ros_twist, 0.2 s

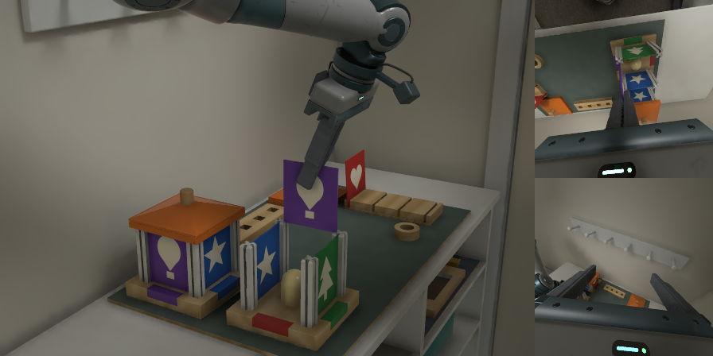R 550 -36 623, 65 57 -50, 66 -75 0, 128. L 466 246 216, 35 15 -93, -39 92 0, 2. Camera -307 895 577, 76 -56 -34, -60 -80 -1

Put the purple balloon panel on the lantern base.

right_twist: {linear: {x: 0.000, y: 0.000, z: 0.000}, angular: {x: 0.00, y: 0.00, z: 0.00}}
right_gripper: {position: 0.128}
left_twist: {linear: {x: 0.002, y: -0.002, z: -0.021}, angular: {x: 0.00, y: 0.00, z: 0.00}}
left_gripper: {position: 0.000}
